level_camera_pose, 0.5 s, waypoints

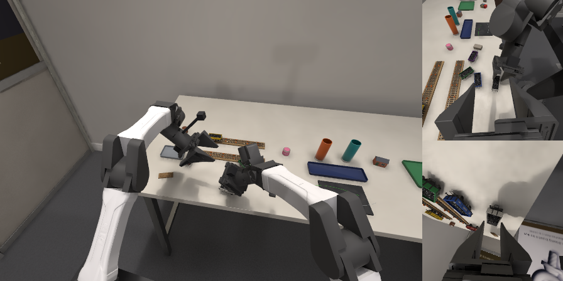R 81 670 491, -53 74 42, -37 24 -90, 34. L 9 525 534, 74 64 -20, -18 -9 -98, 75. Camera 714, 0 66 75, 100 0 0
R520667373447574542463524410034 L502631383574564480482491402075

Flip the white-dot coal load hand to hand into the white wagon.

R520660373447573543463525411034 L502631383574564480482491402074
